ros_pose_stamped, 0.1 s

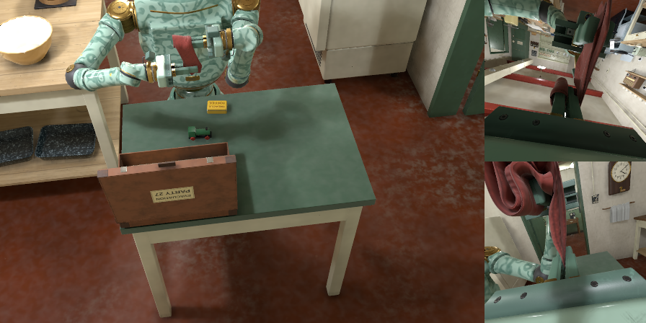R 511 15 395, -1 100 0, 100 1 0, 4. L 500 -8 487, 0 -100 0, 100 0 1, 4. Base. Camera 1883 31 1542, -64 6 -77, 12 99 -2
right_pose: {position: {x: 0.5115, y: 0.0152, z: 0.3949}, orientation: {x: -0.497, y: -0.501, z: -0.499, w: 0.503}}
right_gripper: {position: 0.0040}
left_pose: {position: {x: 0.4995, y: -0.0084, z: 0.4870}, orientation: {x: 0.504, y: 0.498, z: -0.497, w: 0.501}}
left_gripper: {position: 0.0039}
base: {forward: 0.0000, left: 0.0000, turn_left: 0.000}

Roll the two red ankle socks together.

right_pose: {position: {x: 0.5109, y: 0.0149, z: 0.3963}, orientation: {x: -0.497, y: -0.502, z: -0.498, w: 0.503}}
right_gripper: {position: 0.0000}
left_pose: {position: {x: 0.4990, y: -0.0087, z: 0.4884}, orientation: {x: 0.539, y: 0.459, z: -0.458, w: 0.537}}
left_gripper: {position: 0.0000}
base: {forward: 0.0000, left: 0.0001, turn_left: 0.000}
